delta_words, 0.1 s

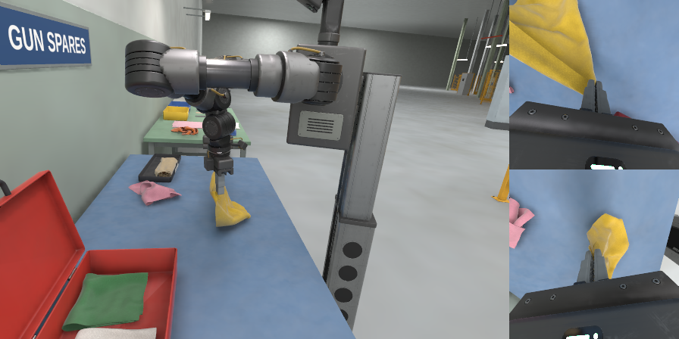R -112 380 1143, 6 99 -8, 99 -5 14, 4. L -80 378 908, 4 99 9, 44 7 -90, 2. Base. Camera 1351, 2 32 95, 100 -7 0

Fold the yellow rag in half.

R right 6 up 14 away 11 cw 3 tipright 1 close 4 L left 4 up 14 away 11 cw 3 close 2 B500500500
